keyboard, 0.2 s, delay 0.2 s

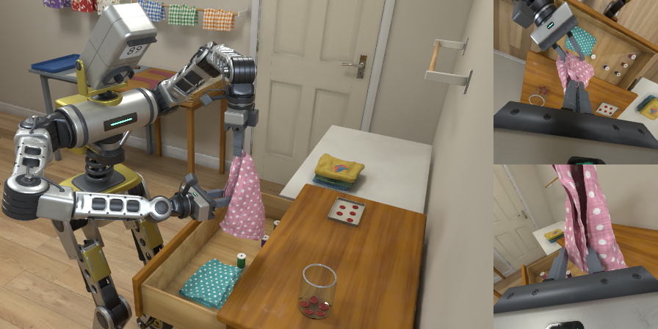R -17 606 967, 84 10 54, 54 0 -84, 31. L 2 466 966, 0 100 0, 25 0 97, 3. Base. Camera 1644, 2 46 89, 100 -5 0

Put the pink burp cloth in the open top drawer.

R> a1 s1 x18 L> x2
